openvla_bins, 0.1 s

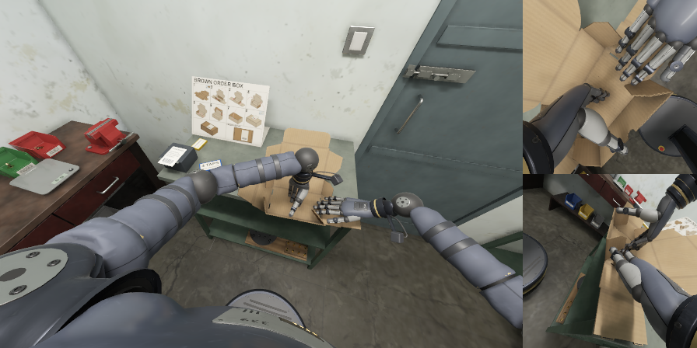R 302 184 669, -10 60 79, -93 -34 14, 30, tips 55 104 74, 27 144 96, 4 154 102, -18 145 98, -40 123 85. L 126 128 655, -30 92 27, -38 14 -91, 96, tips 15 12 123, 21 -105 124, 4 -104 125, -13 -107 122, -28 -104 102. Base. Head 15 50. Camera 1473, 0 -64 -76

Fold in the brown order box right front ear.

142 130 128 127 132 132 80 128 128 128 129 129 128 128 128 128 128 128 128 128 128 128 128 128 128 128 128 128 254 128 128 128 128 128 128 128 128 128 128 128 128 128 128 128 128 128 128 128 128
